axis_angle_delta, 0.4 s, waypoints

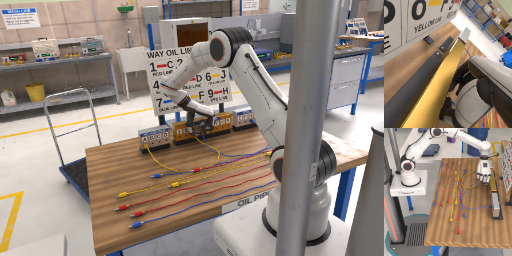R 679 -70 48, -6 0 -100, -6 -100 0, 5, tips 23 48 154, 25 87 156, 9 62 100, -14 59 87, -31 57 79. Base. Camera -312 472 590, 82 -41 -41, -47 -88 -6

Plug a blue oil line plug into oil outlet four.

position: -0.7 0.2 0.1; rotation: -0.75 0.57 -0.33 0.1; gripper: 0.5; thumb: 0.1 -0.2 0.1; index: 0.0 -0.3 0.0; middle: -0.1 -0.1 0.4; ring: 0.0 0.0 0.4; little: 0.0 0.0 0.4
base: 0.0 0.0 0.0
